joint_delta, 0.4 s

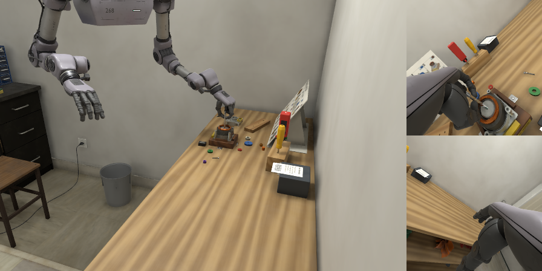R joints -40 8 138 0 -40 0, 323 -291 287, 35 -8 -93, 93 13 34, 96, tips 15 -12 123, 26 105 124, 5 106 125, -16 106 122, -40 102 103. L joints -26 14 105 -6 -39 27, 344 367 128, 9 3 -100, -97 -23 -9, 0, tips 15 -35 109, 22 -55 110, 5 -45 63, -12 -42 57, -28 -40 51. Torso joints 698. Base. Camera 1273 -666 658, -66 63 -41, 68 73 3

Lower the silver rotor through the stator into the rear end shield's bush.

R500500500500500500500 L481525581514437510514t500508500i501488500m500502507r500502506l501502505 B500500500
